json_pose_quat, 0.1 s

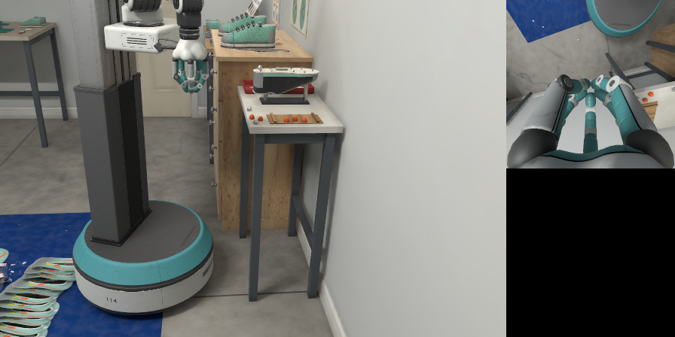R 336 -245 997, 0 1 -100, 77 64 1, 12, tips 0 -14 146, 13 -4 146, 8 11 146, -8 11 147, -13 -4 146. Camera 830 -1531 1379, -20 88 -43, 97 23 3
{"arm": {"position": [0.336, -0.245, 0.997], "rotation": [0.000, -0.423, -0.906, -0.004], "gripper": 0.012, "thumb": [0.000, -0.014, 0.146], "index": [0.013, -0.004, 0.146], "middle": [0.008, 0.011, 0.146], "ring": [-0.008, 0.011, 0.147], "little": [-0.013, -0.004, 0.146]}}

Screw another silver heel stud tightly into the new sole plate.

{"arm": {"position": [0.325, -0.294, 0.993], "rotation": [0.000, -0.424, -0.906, 0.001], "index": [0.013, -0.004, 0.147], "middle": [0.009, 0.011, 0.147], "little": [-0.013, -0.005, 0.146]}}
